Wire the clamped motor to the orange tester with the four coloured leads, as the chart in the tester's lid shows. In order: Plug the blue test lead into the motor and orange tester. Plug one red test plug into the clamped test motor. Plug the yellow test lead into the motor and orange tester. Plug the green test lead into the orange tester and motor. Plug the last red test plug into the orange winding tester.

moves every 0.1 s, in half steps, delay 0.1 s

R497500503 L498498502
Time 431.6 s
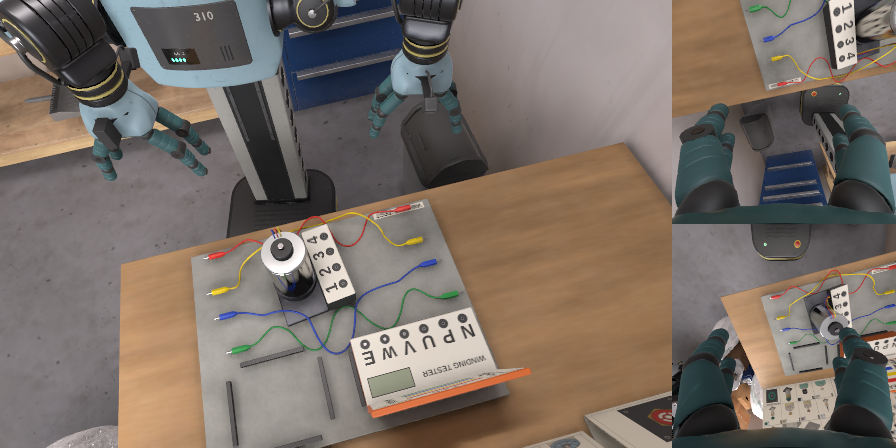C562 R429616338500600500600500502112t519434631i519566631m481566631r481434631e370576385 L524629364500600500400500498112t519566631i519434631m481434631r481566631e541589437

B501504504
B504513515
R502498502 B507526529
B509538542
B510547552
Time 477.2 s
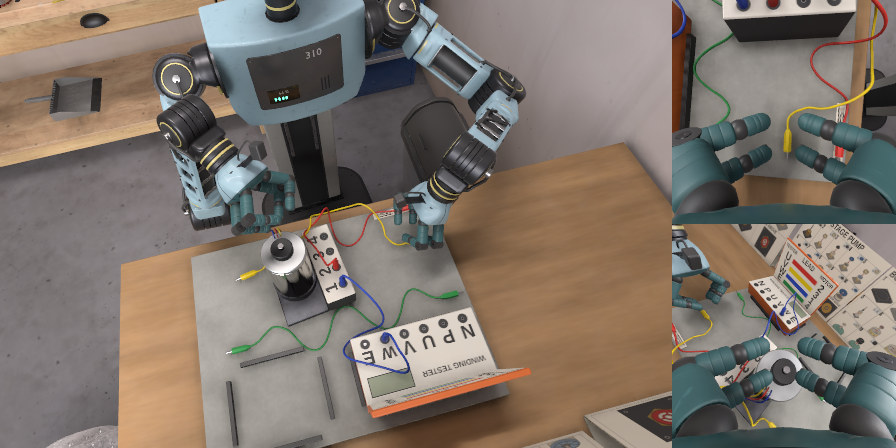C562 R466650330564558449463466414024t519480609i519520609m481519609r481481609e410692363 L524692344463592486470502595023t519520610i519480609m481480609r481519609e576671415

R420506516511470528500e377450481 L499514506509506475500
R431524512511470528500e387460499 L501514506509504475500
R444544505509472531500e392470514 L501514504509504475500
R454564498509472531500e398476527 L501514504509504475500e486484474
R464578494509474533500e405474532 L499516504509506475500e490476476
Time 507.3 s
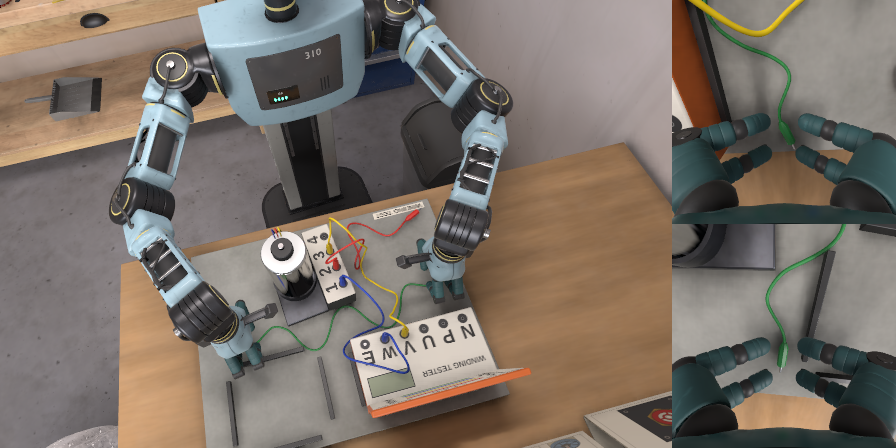C562 R445700292505600502539500408022t519481609i519519609m481519608r481481608e397665350 L538701323496600499480500598022t519519609i519481609m481481609r481519609e562659396

R497544505498494500500t500502499i500497499m500497499r500503499 L500510500498472502500t500497499i500504498m500504498r500496498
R497546505t500500501i500501501m500501501r500499501 L502514500498468502500t500500501i500499501m500499501r500501501
R498540502 L502518500500470500500
R498530502i500501501 L502524502500476500500i500498502m500498502
R500522502 L502528502500482500500
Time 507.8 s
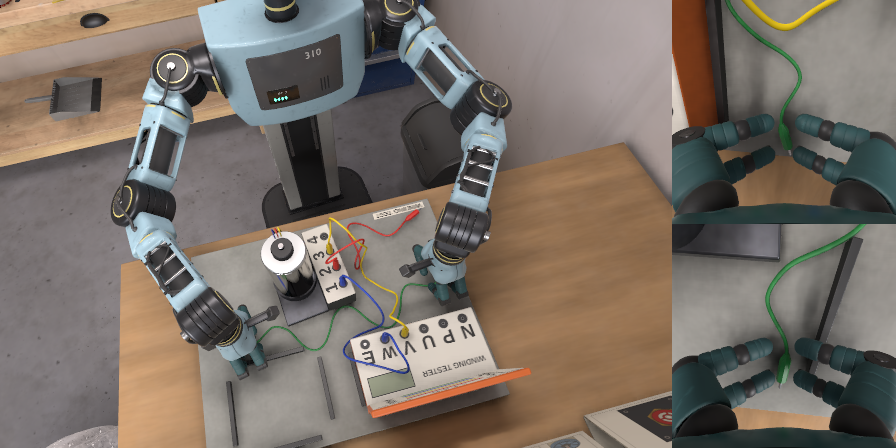C562 R445708292504600502542500409019t519483609i519517608m481517608r481483608e396668351 L538703323495600498462500592018t519517608i519483608m481483608r481517608e562660397

L502530502r500500501
R500508502m500502502 L500532502
Rm500503503 L498528500
Rm500503504 L498522500
Rm500504505 L500512502
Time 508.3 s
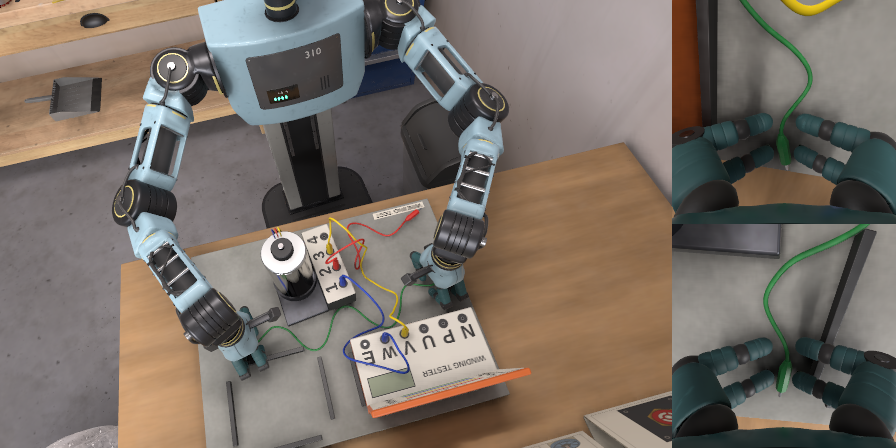C562 R445710292504600501542499409019t519482609i519518609m481516606r481482609e396669351 L538710323495600498455500589019t519518609i519482609m481482609r481518609e562664397

hold
Rm500505505
Rm500505505
hold
Rt500505500i500495500m500499504r500505500 Lt500495501i500505500m500505501r500496501
Rm500497502
Rt500505500i500495500m500497502 Lt500495500i500505500r500496501
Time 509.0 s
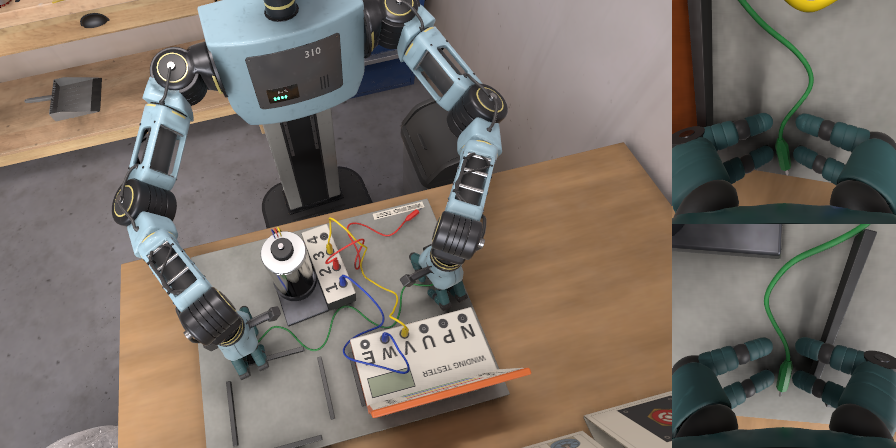C562 R445710292504600501542499409015t519485609i519516609m481514608r481484609e396669351 L538711323496600498455500589015t519515609i519484609m481483609r481516609e562664397

Rt500505500i500495500m500496501r500505500 L500506500t500494500i500505500m500505501r500496501
Rt500505500i500495500m500502501r500499500 Lt500495500i500505500r500496501
Rt500505500i500495500m500503501r500499500 Lt500495500i500505500m500500501r500495501
Rt500505500i500495500 Lt500494499i500505500m500499500r500501500
Rt500505500i500495500 Lt500494499i500505500r500501500
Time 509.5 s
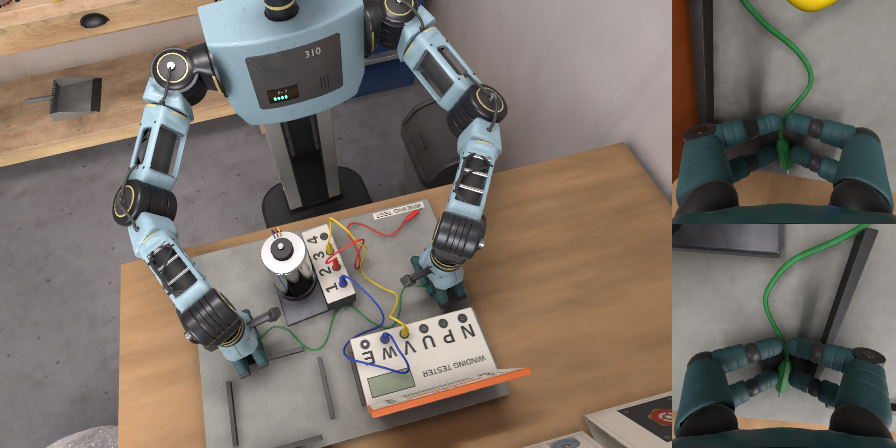C562 R445711292504600501542499409001t519492609i519509609m481512607r481486608e396669351 L538711323496600498455500589001t519508610i519491609m481487609r481513609e562664397

Rt500505500i500495500 Lt500494499i500506499
Ri500496499 Lt500498499i500502499
Rt500505495i500492494m500494498r500507496 Lt500495495i500508493m500507496r500493496
Rt500510491i500485487m500487492r500514490 Lt500490491i500515487m500514490r500486490
Rt500513487i500481481m500483487r500518485 Lt500487488i500519482m500518486r500482486
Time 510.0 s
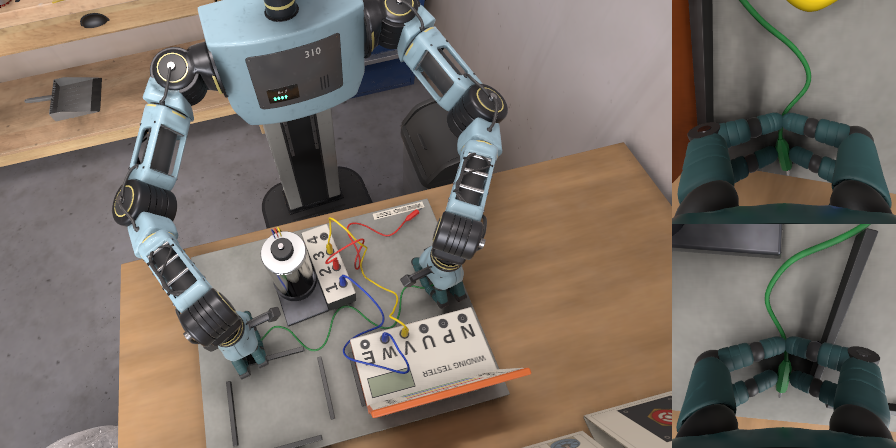C562 R445711292505600501542499409000t519495610i519507610m481511607r481487608e396669351 L538711323496600498455500589000t519505609i519493609m481487607r481512607e562664397

Rr500517486 Lt500488489
Ri500482483m500486489r500516487
Rt500512489
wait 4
R498494502 L500494502
R498484502 L500484502
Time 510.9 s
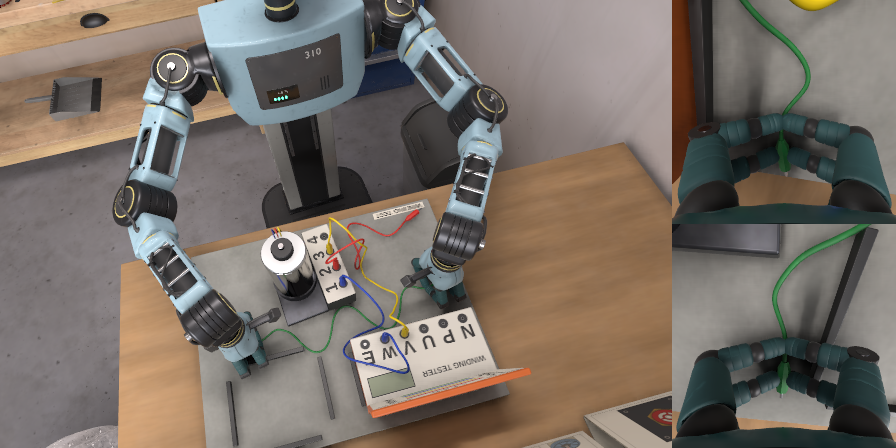C562 R445711292504600502542500409000t519495609i519507609m481510606r481488607e396669351 L538711323495600498455500589000t519505609i519493609m481489607r481511607e562664397

R500464502503502493500 L500464502495498505500
R502446502503504485500 L499444504491498512500
R507432503504506474500 L494432508485498524500e531488520
R513430501506508464500 L486430509482496531500e535494527
R529436500509510459500 L471436517479496535500e539504534
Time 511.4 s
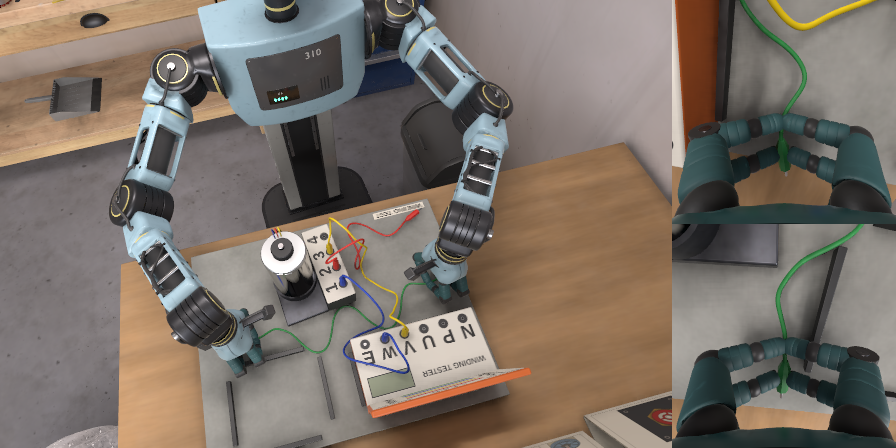C562 R446702292514599503540497408000t519495609i519507609m481510606r481488607e394666351 L538702323487599491454502589000t519505609i519493609m481489607r481510607e567662401

R545444500509512457500 L454444525478496538500
R561452498509512457500 L438450535478496538500
R569456499509512457500 L429454541478496538500
R574460500508510455500 L422458544478496538500
R576464499506512456500 L420462545478496540500
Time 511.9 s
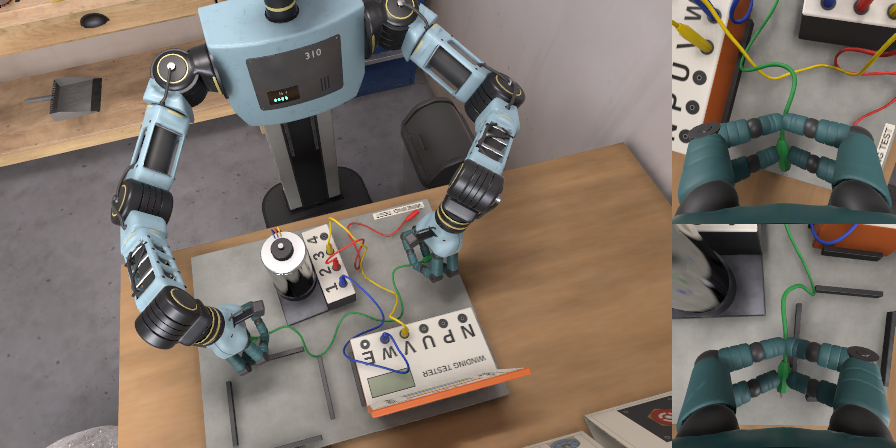C562 R456691292542591508532493405000t519495609i519507609m481510606r481489607e396667350 L528691327465591476450504587000t519505609i519493609m481489607r481510607e573666408

R578466499506512456500 L420468545476496540500
R577468497506512456500 L418470547476496540500
R578472499506510456500 L418472547476496540500
R576474499506512456500 L418474547478496540500
R576478499506512456500 L418478547478498540500
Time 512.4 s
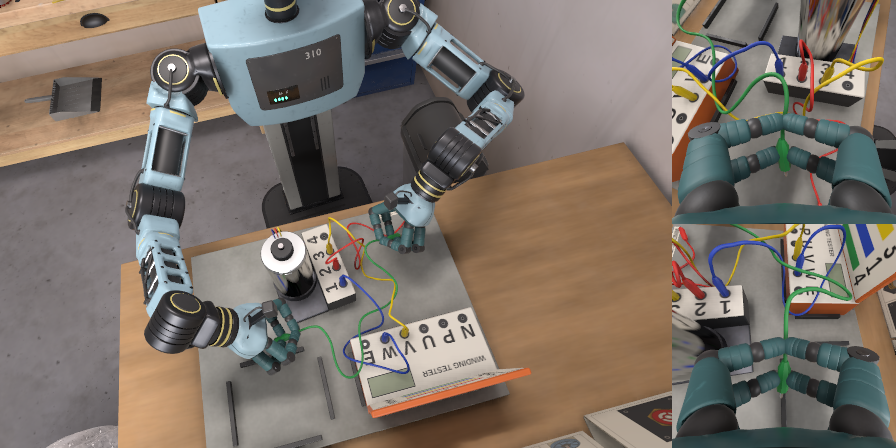C562 R475683291571570508520491402000t519495609i519507609m481510606r481489607e403671351 L508683337442570458445505584000t519505609i519493609m481489607r481510607e577675420

R576482499508512455500 L418482547476498538500
R577486497508512455500e531530511 L418486547476496538500
R575488497506512456500 L420490547476496538500
R573494498506512456500 L426492537476496538500
R567498499506512456500 L433496523476498538500
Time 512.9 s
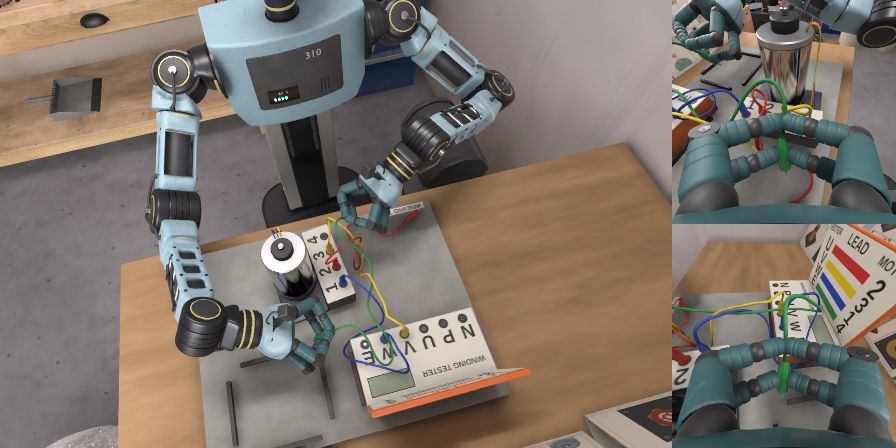C562 R492679290590543505509493401000t519495609i519507609m481510606r481489607e409678353 L491679346428544446442504581000t519505609i519493609m481489607r481510607e576685430

R559504499506512456500 L444502505476498538500
R551510497506512456500 L455508490478496538500
R538512497507512457500 L468512485478496538500
R526514498507512459500 L479512488479496535500e481526523
R512510499505510468500 L488510494481496527500e494512518
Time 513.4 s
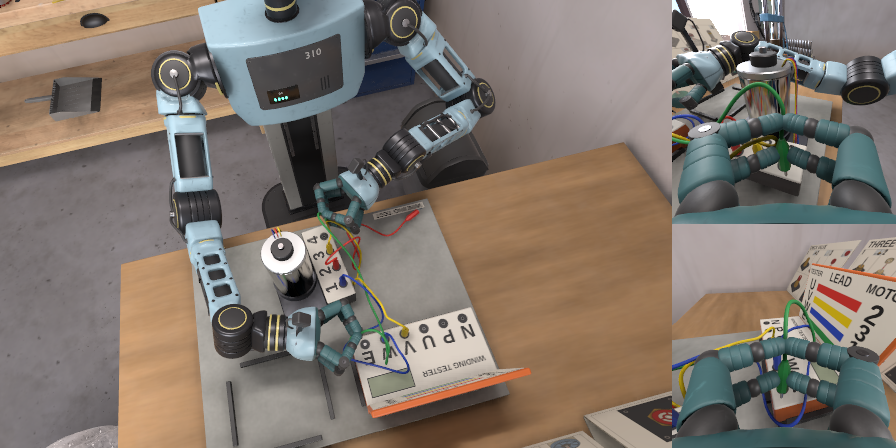C562 R504679289599512499499498400000t519495609i519507609m481510606r481489607e417687359 L480679345421513440439501579000t519505609i519493609m481489607r481511607e569695436

R502508500503508477500 L498508498488496519500
R498504500501504487500 L500504500492498510500
hold
hold
hold
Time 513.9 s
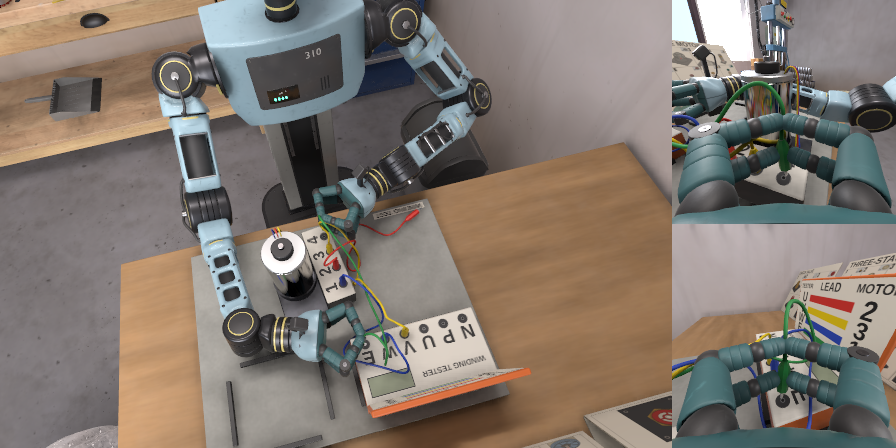C562 R504680289600499495495500400000t519495609i519507609m481510606r481489607e419690361 L480680344422499438438500578000t519505609i519493609m481489607r481511607e569695437

hold
R502504508489500498500 L495504503490500494500
R504510509479500499500 L493508506483500487500
R506514509 L493512504
R507514505490500500500 L492514500
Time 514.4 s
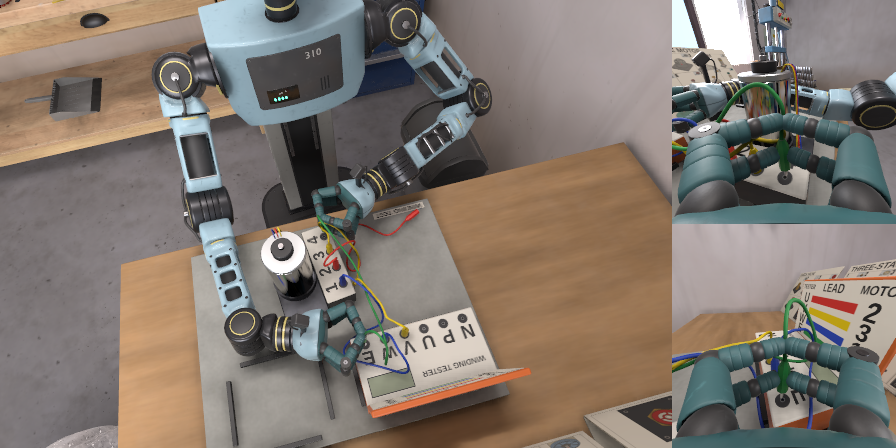C562 R505682290600498495495492400000t519495609i519507609m481510606r481489607e419691362 L479682345422499438438509578000t519505609i519493609m481489607r481511607e569695437

R507518503 L491518496497500497500
R509520502 L491520496
R504522501 L493522497
R500522502 L496522501
R500526500 L498526500
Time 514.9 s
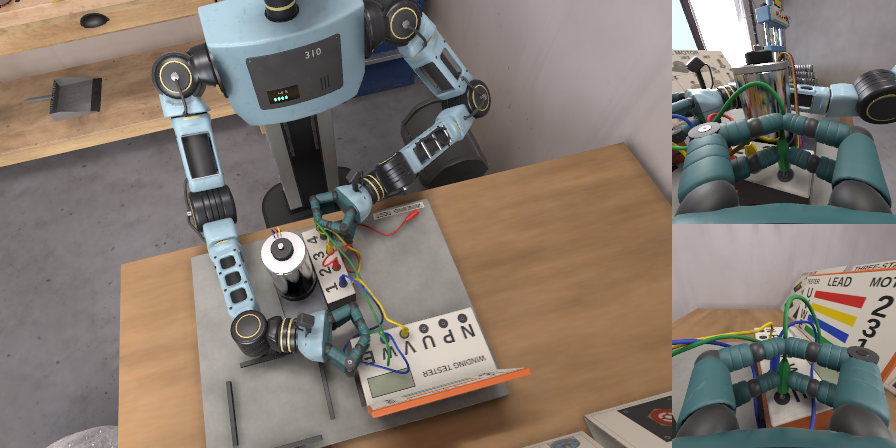C562 R506685290600498495495491401000t519495609i519507609m481510606r481489607e421691363 L478685344422499438438511578000t519505609i519493609m481489607r481510607e569696437

R500530500500500500500 L498528498
R502530498 L496530499
R502530498 L496528499e497504503
Le498504500
hold
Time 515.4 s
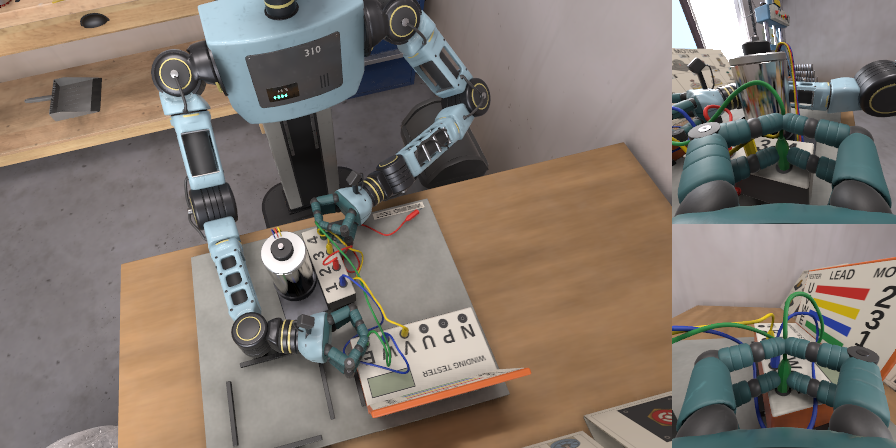C562 R506688290600498495495490401000t519495609i519507609m481510606r481489607e421690362 L478688344422499437438512577000t519505609i519493609m481488607r481510607e569695437

hold
L495518497r500485488
hold
hold
R502508502502500500500 L496506499
R501498504500500500500r500515488 L497498503500500502500m500516487
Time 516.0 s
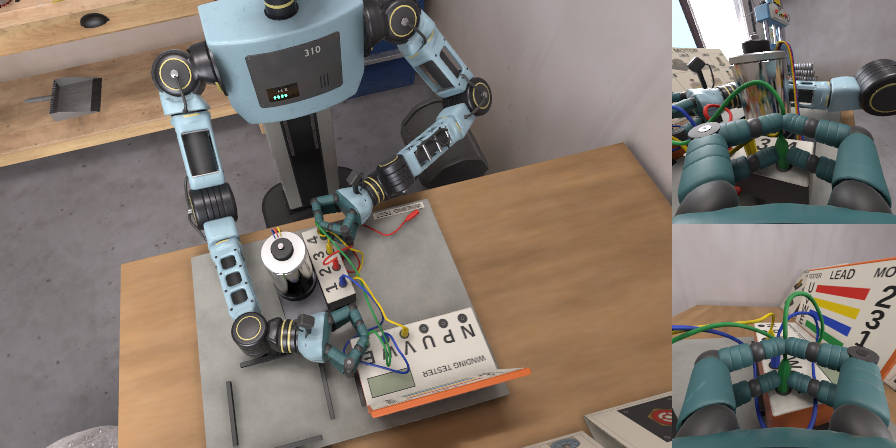C562 R506688290600498495495490401000t519495609i519507609m481510606r481489607e421690362 L478688344422499437438512577000t519505609i519493609m481488607r481510607e569695437

R501496504t500506493i500488489m500490493r500511492 L497496503t500494493i500512489m500512492r500490492
Rt500496497i500500496m500499499r500501498 Lt500504497i500500496m500502498r500499498
Rt500490500i500510500m500506503r500494502 Lt500510500i500491500m500495502r500507502
Rt500488501i500512501m500507503r500493502 L497498503498500500500t500512501i500488501m500494502r500507502
Rt500490502m500507503r500494502 Li500487502m500494502r500507502
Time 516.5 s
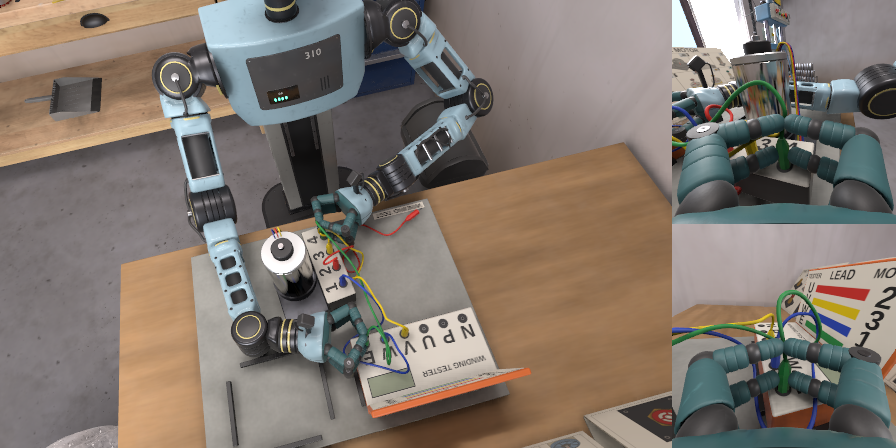C562 R506687290600499495495490401006t519489608i519511608m481513607r481486608e420691363 L478688344422499437438511577005t519511608i519490608m481486608r481513608e570695437

Rt500496501i500505501m500506502 Li500490501r500504501
Rt500499500m500502500r500499500 Lt500501500m500499500r500501500
R497498503 L499498504
R492498502m500499500 L503498505i500501500
R484496502m500499500 L509496510i500503500
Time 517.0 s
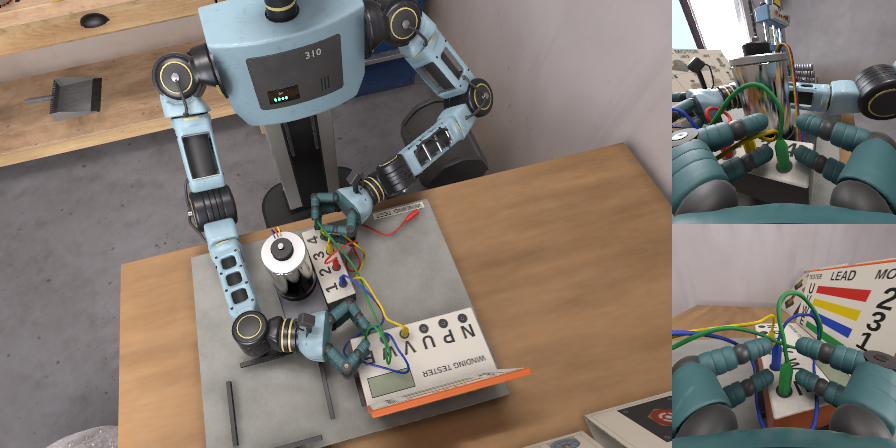C562 R506687290600498495495490401019t519482609i519518609m481519609r481482609e420692363 L478687344422499437438512577023t519518609i519478609m481482609r481518609e570695437

R472494504 L519494518i500504500e520482516
R460490505 L529490526502500500500e528476524
R450488505 L536488531505498495500e535468529
R446486504t500498500i500502500m500502500r500499500 L538490530511498487500t500502500i500499500m500498500r500502500e534468531
R445484502 L539494526520498479500e530468524
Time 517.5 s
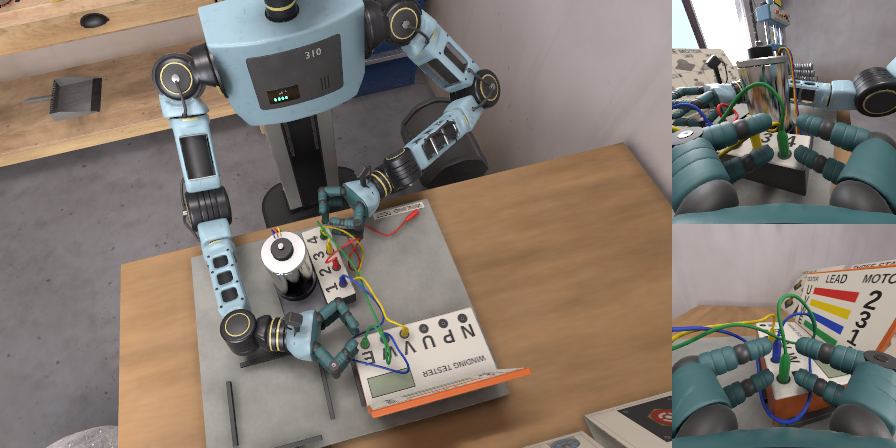C562 R499686290600499495495490401020t519482609i519518609m481518609r481482609e415694364 L484686349422501437437511577019t519518609i519482609m481482609r481518609e576689443

R447482502 L541496519526498471500
R449480499r500499500 L544500513531496466500
R449478499 L547502508533494464500
R449478499 L549504507533494464500
R449476499 L549506509533496466500
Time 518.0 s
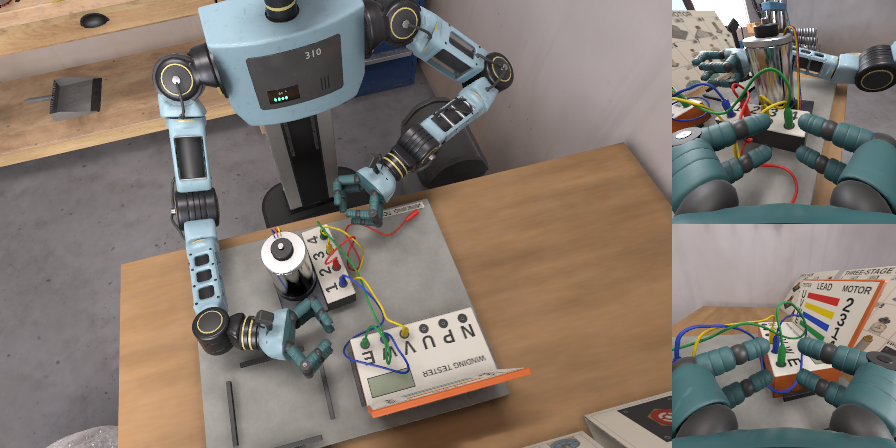C562 R489682290600499495495490401023t519480609i519520609m481520609r481481609e409694365 L492686352426527438438509578023t519520609i519481609m481480609r481520609e580683445

R449478499 L547506510533496466500
R449478499 L547506510533496466500
R448480497 L547508510533496464500
R448482497e470490496 L547510510533496464500
R449484499 L547510510533496464500
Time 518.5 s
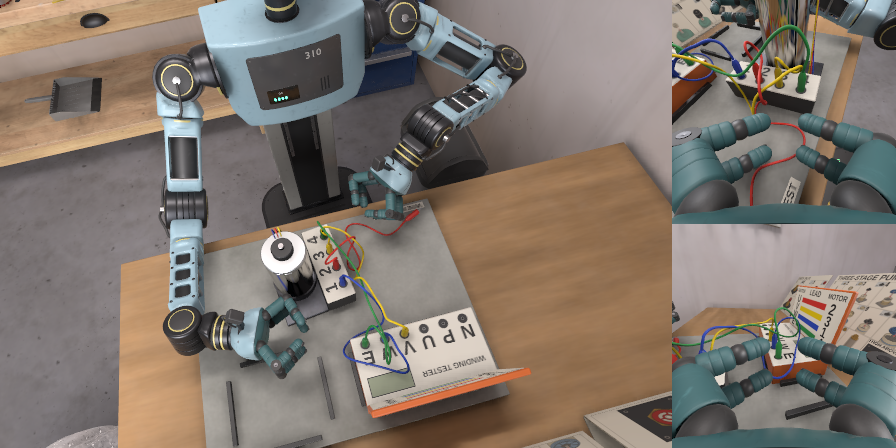C562 R477677289600499495495490401023t519480609i519520609m481520609r481480609e402693365 L504689354441562448437505577023t519520609i519481609m481480609r481520609e584675438

R447486500 L550510511533496464500
R447486500 L548510512533496464500
R446488498 L550512511533496464500
R446490498 L550512511535496465500
R444492498 L548514514535496465500
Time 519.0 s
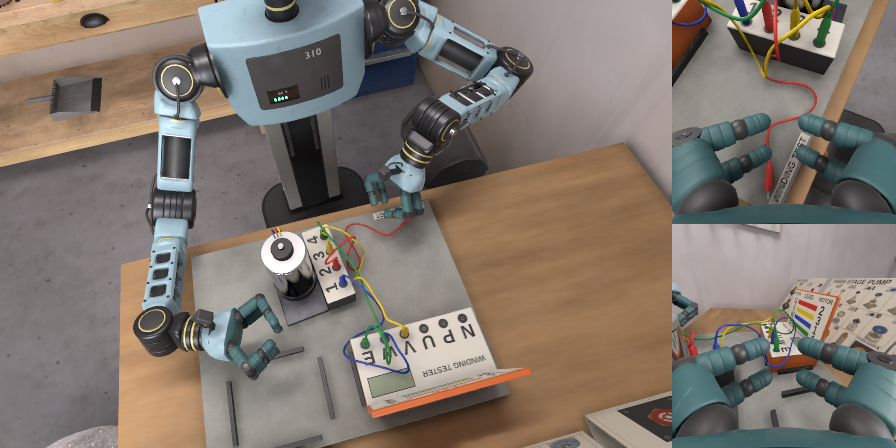C562 R465675288600499495495490401023t519480609i519520609m481520609r481480609e396692365 L515692357462585464435503576023t519520609i519481609m481480609r481520609e584670430

R447492500 L546514512533496464500
R447494500 L542518513533496464500
R449494499 L533522509533496464500
R451496499 L522528507531498466500e477482446
R461496499 L509526504525498474500e482480455
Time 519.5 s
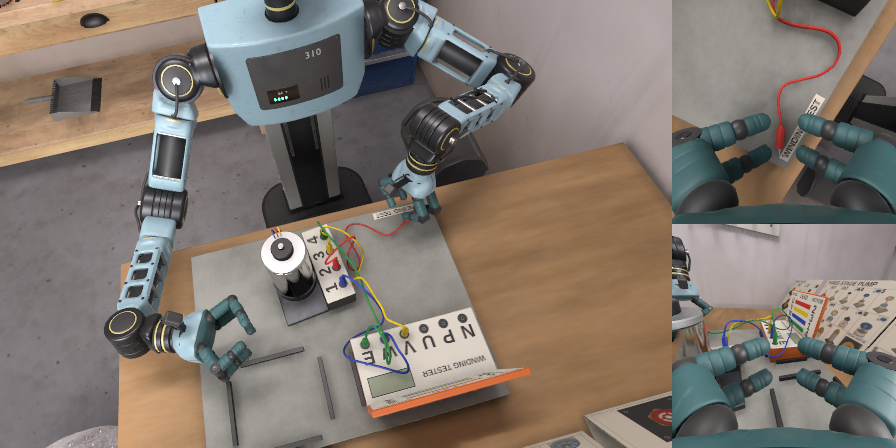C562 R455674288600498495495490401023t519480609i519520609m481520609r481480609e392691365 L525695359483597484433501575023t519520609i519481609m481480609r481520609e582667422

R473496500 L503520503518498481500e486480466
R486498501 L500510502
R495498503
hold
hold
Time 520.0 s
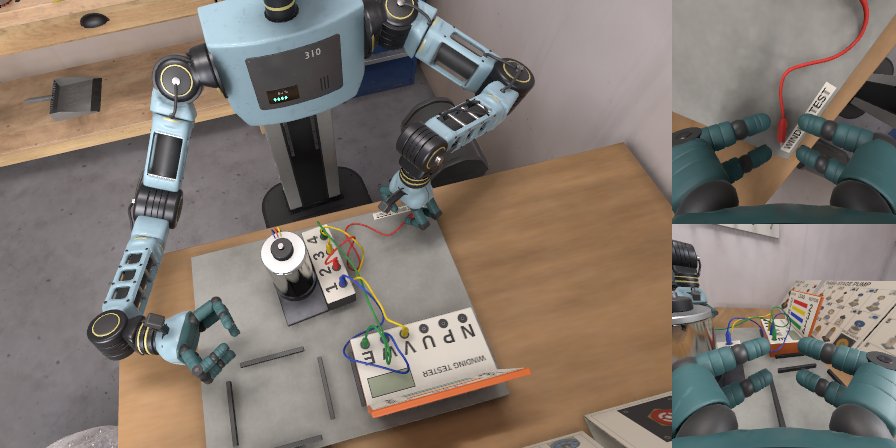C562 R449673287600498495495490401023t519480609i519520609m481520609r481480609e390689365 L526699360496600497432500574023t519520609i519481609m481480609r481520609e579664416

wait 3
L503502503
hold
hold
L500500502
hold
hold
L500506500500502498500t500499499i500502499m500502499r500498499
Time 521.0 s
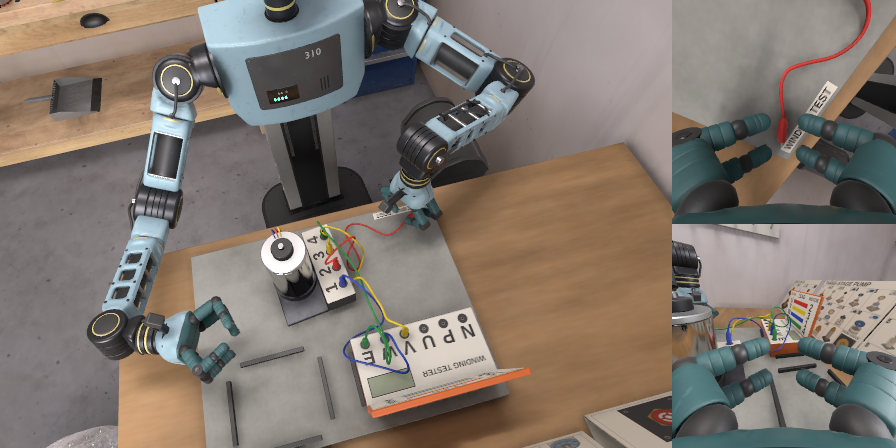C562 R449673287600498495495490401023t519480609i519520609m481520609r481480609e390689365 L527700360496600497432500574023t519520609i519481609m481480609r481520609e579664416

L500516500500504498500t500497498i500505497m500505497r500495497
L500532500t500499500i500502499m500502499r500498499
L502546500500504500500t500497499i500505498m500505498r500495498
L502546500t500500501i500500501m500500501r500500501
L502542502t500498499i500503499m500503499r500497499
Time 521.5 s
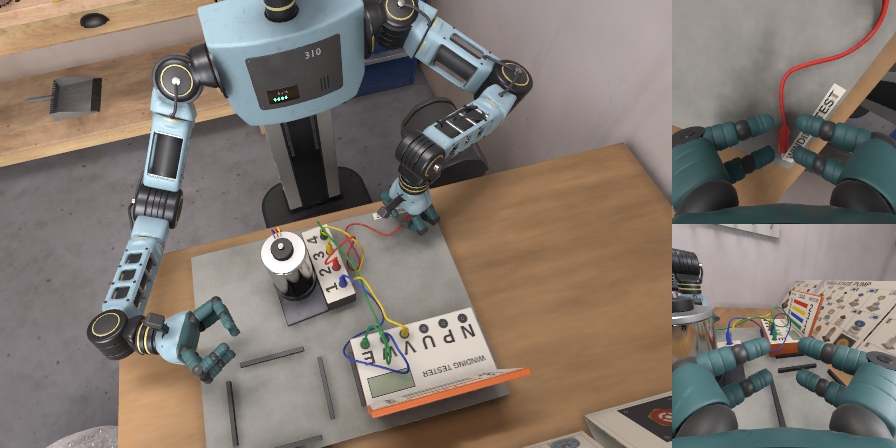C562 R449673287600498495495490401023t519480609i519520609m481520609r481480609e390689365 L527706360497600497434500575016t519517608i519485607m481484607r481516607e579666416

L500530502t500501501i500497502m500498502r500502502
L500522502
L500512502
hold
Lm500498501
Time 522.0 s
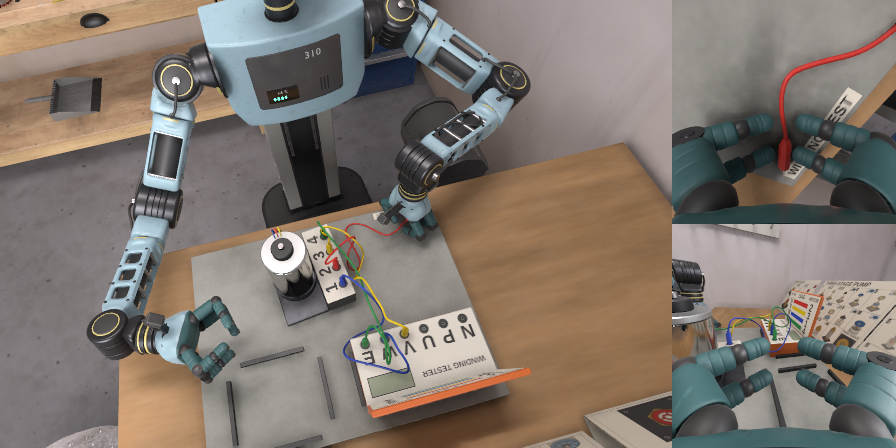C562 R449673287600498495495490401023t519480609i519520609m481520609r481480609e390689365 L527711360497600497435500576019t519518609i519482609m481484608r481516608e579668418

hold
Lm500498502r500502502
Lt500495500i500505500m500503502r500497502
hold
Lt500495500i500505500m500504501r500496501
Lt500495500i500505500m500504500r500496500
Lt500495500i500505500m500505500r500495500
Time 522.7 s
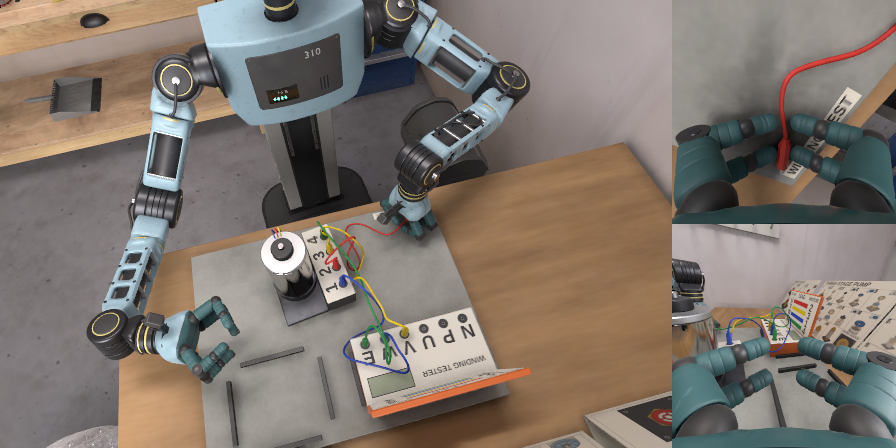C562 R449673287600498495495490401023t519480609i519520609m481520609r481480609e390689365 L527711360497600497434500576007t519512609i519488609m481486608r481514608e579668417

Lt500495500i500505500m500502500r500500501
Lt500495500i500505500m500499501r500501501
Lt500495500i500505500
Lt500495500i500506500
Lt500497497i500505496m500504498r500496498
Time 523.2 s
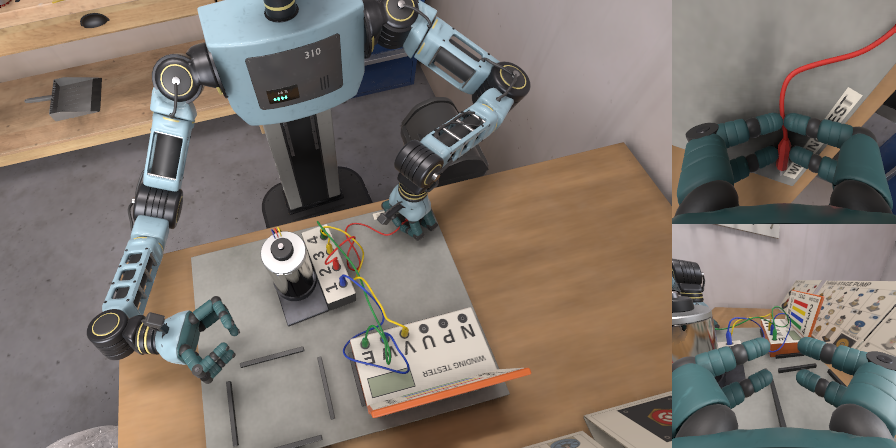C562 R449673287600498495495490401023t519480609i519520609m481520609r481480609e390689365 L527711360497600497435500576000t519507610i519491610m481487608r481513608e579668417

Lt500492493i500513490m500512493r500488493
Lt500488489i500518483m500518486r500482486
Lt500488488i500519482m500518485r500482485
Lt500488489m500517486r500483486
Li500517485
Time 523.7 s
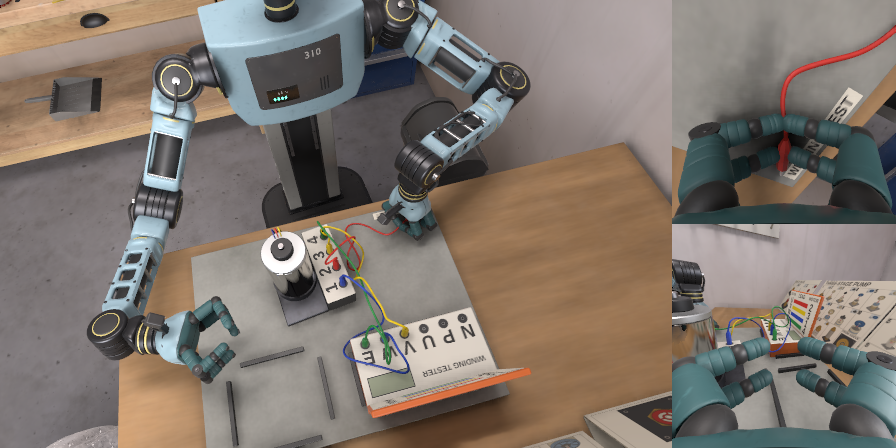C562 R449673287600498495495490401023t519480609i519520609m481520609r481480609e390689365 L527711360497600497435500576000t519505608i519494608m481489607r481511607e579669418

Lt500490491
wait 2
L498494502
L498484502498500500500
L498464502493500506500
L500444502489500513500
L501432496481498523500
L503428485474498529500
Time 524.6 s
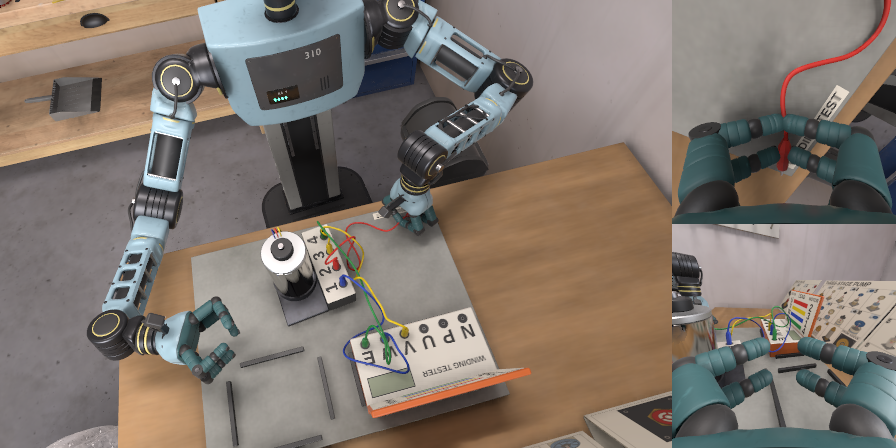C562 R449673287600498495495490401023t519480609i519520609m481520609r481480609e390689365 L527705359493599493434500575000t519505608i519494608m481489607r481511607e580667419

L504432462471498533500
L507438441469500536500
L509446420467500536500
L510452408467498536500
L510458401467498536500e494508493
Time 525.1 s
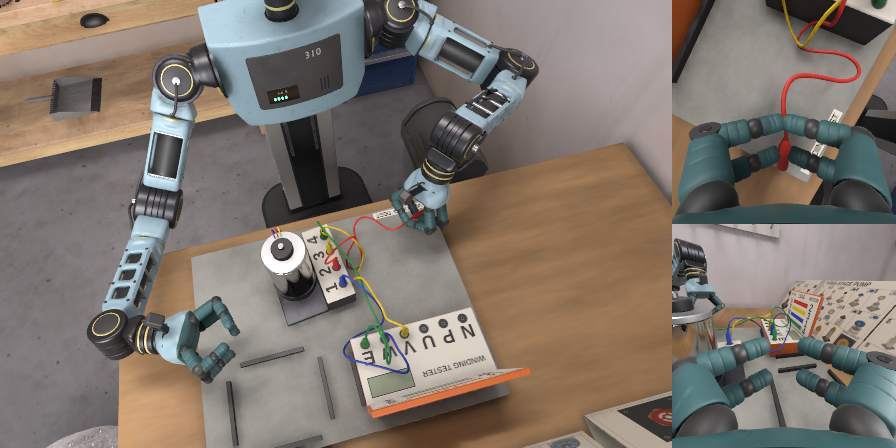C562 R449673287600498495495490401023t519480609i519520609m481520609r481480609e390689365 L527690346467589470434501575000t519505608i519494608m481489607r481511607e583666424

L510460399465498537500
L512464399465498537500
L512468399465498537500
L514472398465496537500
L513476396465496535500
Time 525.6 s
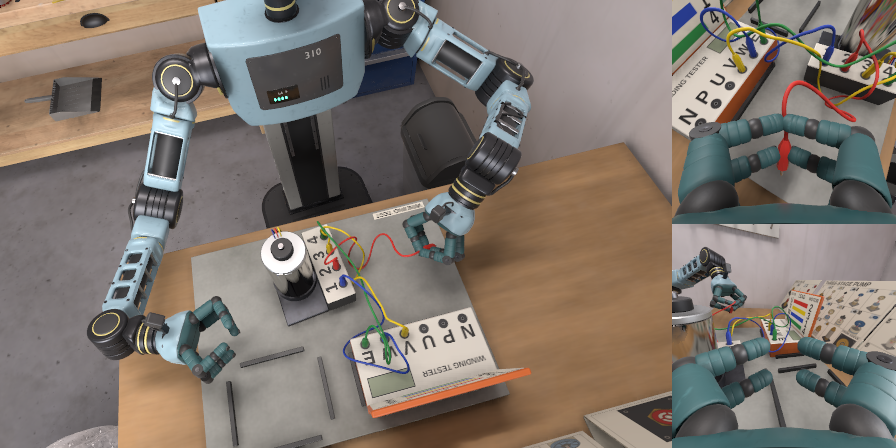C562 R449673287600498495495490401023t519480609i519520609m481520609r481480609e390689365 L530682323446568450433500574000t519505608i519494608m481489607r481511607e580669420

L513482396465496535500
L510488399465498537500
L504492409465496537500
L496498421467496536500
L484504438467496534500
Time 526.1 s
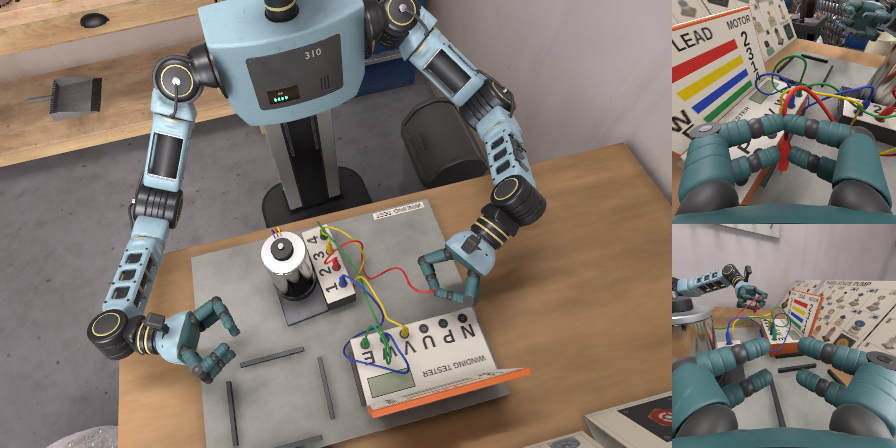C562 R449673287600499495495490401023t519480609i519520609m481520609r481480609e390689365 L531678302432538437432500573000t519505608i519494608m481489607r481511607e570676411

L475510454467496534500
L475514471467496534500
L482514484469496534500
L490512494476498528500
L496508499482498520500
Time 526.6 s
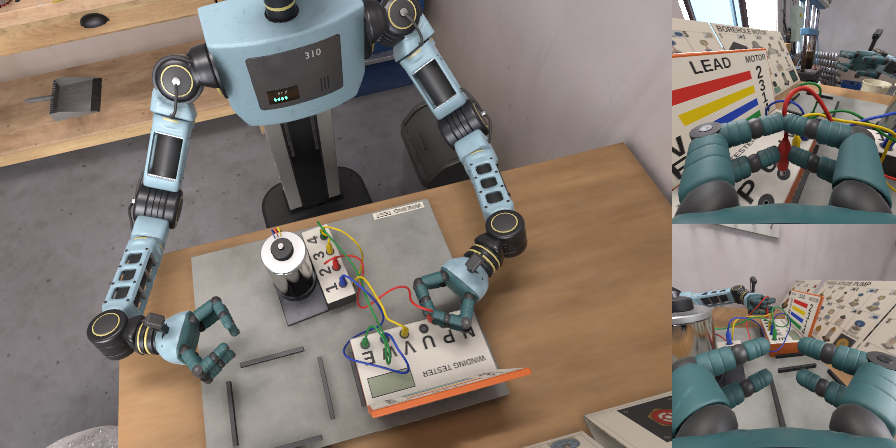C562 R449673287600498495495490401023t519480609i519520609m481520609r481480609e390689365 L528679295428508431431501572000t519505608i519494608m481489607r481511607e561685409

hold
hold
hold
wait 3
L501498504
hold
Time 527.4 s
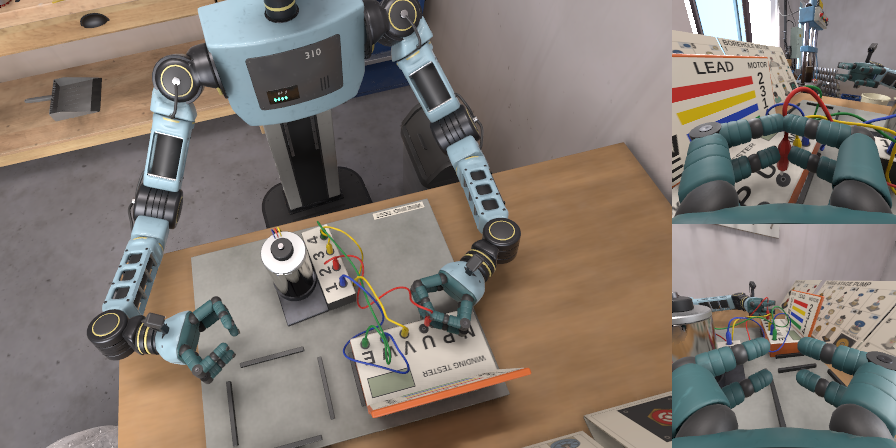C562 R449673287600498495495490401023t519480609i519520609m481520609r481480609e390689365 L527680294429499430430500571000t519505607i519494608m481489607r481511607e557688409

hold
hold
L500504500511500504500
L502510498520500508500
L499516496520500508500
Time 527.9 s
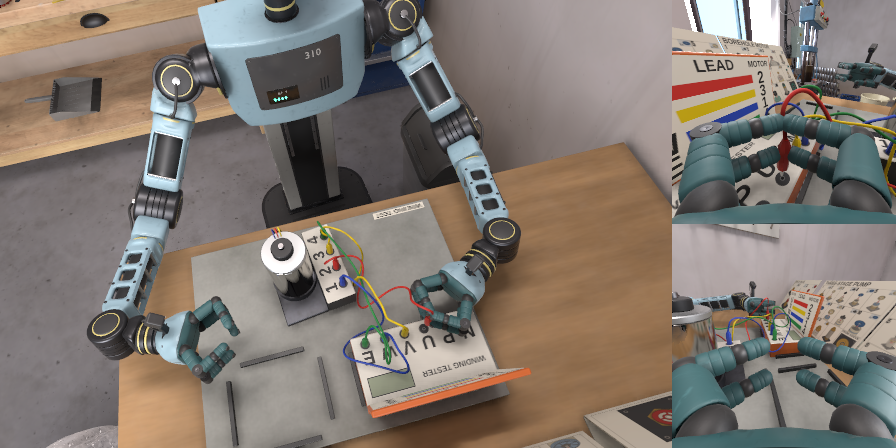C562 R449673287600498495495490401023t519480609i519520609m481520609r481480609e390689365 L527680294429500430430497571000t519505607i519494608m481489607r481511607e557688409

L497518497
L493518497
L493518497
L496520499
L498524500
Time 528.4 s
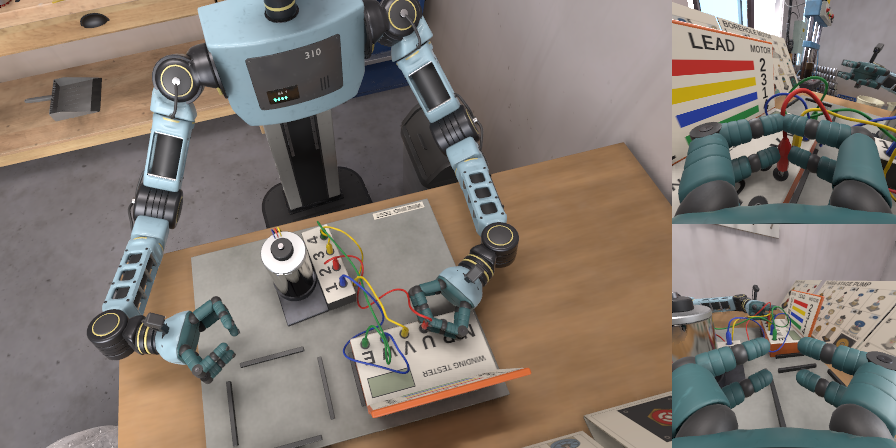C562 R449673287600498495495490401023t519480609i519520609m481520609r481480609e390689365 L527684293428503430430490571000t519505607i519494608m481489607r481511608e556688407

L500532502
L500538500
L502542500
L500532500r500485488
Lt500489491
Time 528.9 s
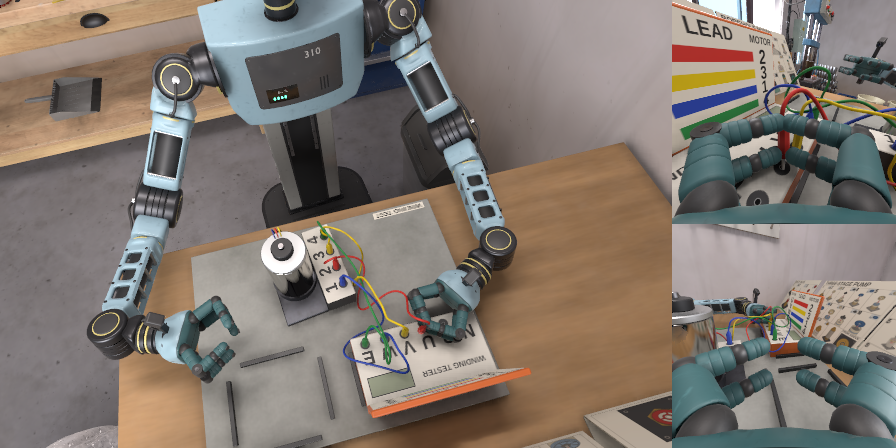C562 R449673287600498495495490401023t519480609i519520609m481520609r481480609e390689365 L526687293428503430430491571000t519505608i519494609m481490607r481509607e555688407

Li500517484
hold
hold
Li500517483
hold
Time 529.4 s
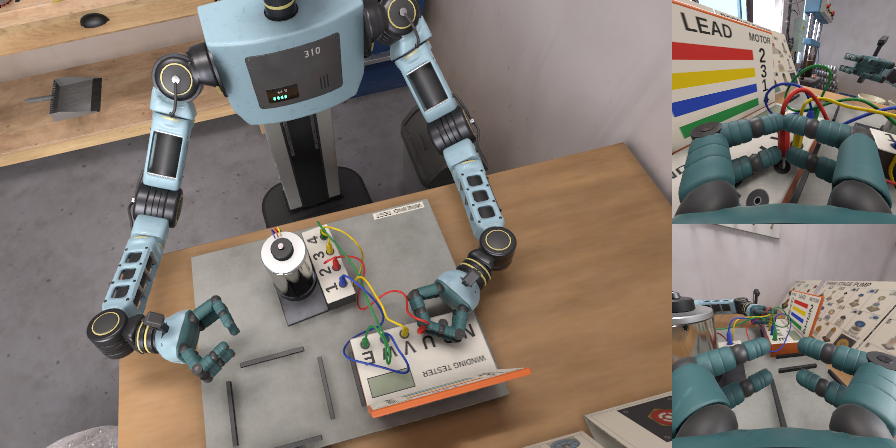C562 R449673287600498495495490401023t519480609i519520609m481520609r481480609e390689365 L526688293428504430430491571000t519505608i519494609m481490607r481510607e555688407

L500514502t500490491i500516485m500515488r500486488
L501504504500500500500t500497495i500507492m500508494r500492494
L501498504t500507500i500495498m500498500r500502500e510500506
Lt500511501i500490500m500494502r500506502
Lt500511502i500489501m500493502r500507502
Lt500506501m500494502r500507502
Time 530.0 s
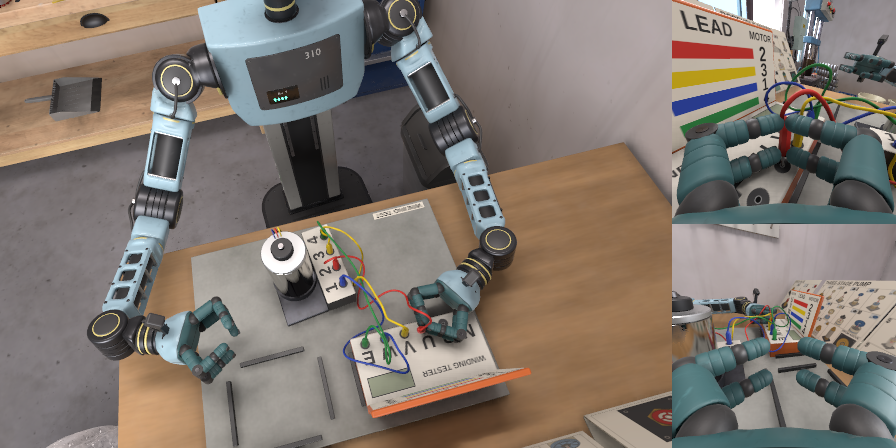C562 R449673287600498495495490401023t519480609i519520609m481520609r481480609e390690365 L527688293429505430430490571008t519513609i519488608m481487608r481512608e556688407

Li500497500m500497501r500503501
L499496504t500499500m500499500
Lr500499500
hold
hold
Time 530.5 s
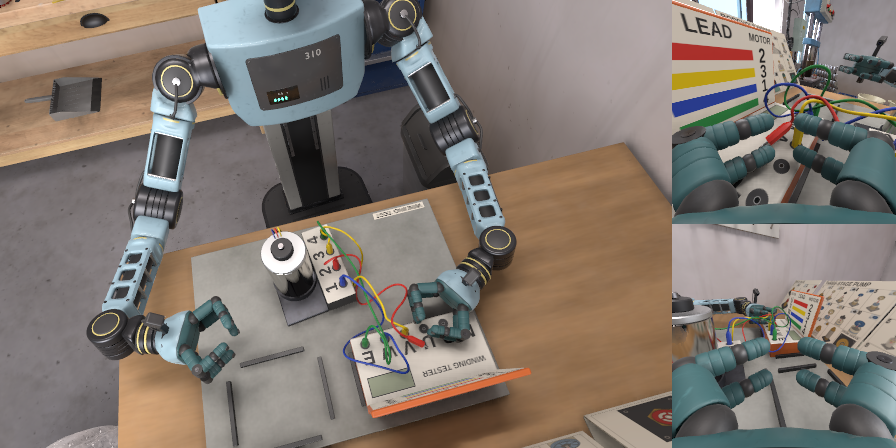C562 R449673287600498495495490401023t519480609i519520609m481520609r481480609e390690365 L526687293428504430430491571016t519516609i519483609m481484609r481516609e556688408

L506496509500502498500t500504500i500497500m500497500r500503500
L514494515499504494500
L524486525500506490500r500503500
L536480531499508486500
L542472530499510486500
